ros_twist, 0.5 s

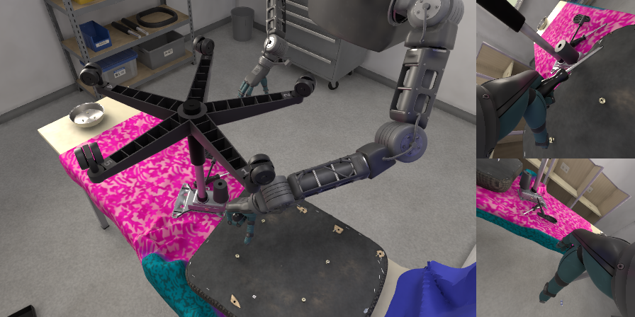R 162 -282 136, 0 0 -100, 100 0 0, 96, tips 15 -12 123, 21 106 124, 4 106 125, -13 107 122. L 586 184 117, 21 13 -97, -31 95 5, 25, tips -23 5 113, 20 -36 71, 5 -34 71, -9 -28 65. Base. Camera 940 666 1023, -41 -57 -71, -81 59 0

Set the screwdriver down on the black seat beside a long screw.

right_twist: {linear: {x: 0.000, y: 0.000, z: 0.000}, angular: {x: 0.00, y: 0.00, z: 0.00}}
right_gripper: {position: 0.096}
right_thumb: {thumb_x: 0.000, thumb_y: 0.000, thumb_z: 0.000}
right_index: {index_x: 0.000, index_y: 0.000, index_z: 0.000}
right_middle: {middle_x: 0.000, middle_y: 0.000, middle_z: 0.000}
right_ring: {ring_x: 0.000, ring_y: 0.000, ring_z: 0.000}
left_twist: {linear: {x: 0.017, y: -0.024, z: -0.036}, angular: {x: 0.00, y: 0.01, z: 0.00}}
left_gripper: {position: 0.025}
left_thumb: {thumb_x: 0.000, thumb_y: 0.000, thumb_z: 0.000}
left_index: {index_x: 0.000, index_y: 0.000, index_z: 0.000}
left_middle: {middle_x: 0.000, middle_y: 0.000, middle_z: 0.000}
left_ring: {ring_x: 0.000, ring_y: 0.000, ring_z: 0.000}
cmd_vel: {linear: {x: 0.000, y: 0.000}, angular: {z: 0.000}}
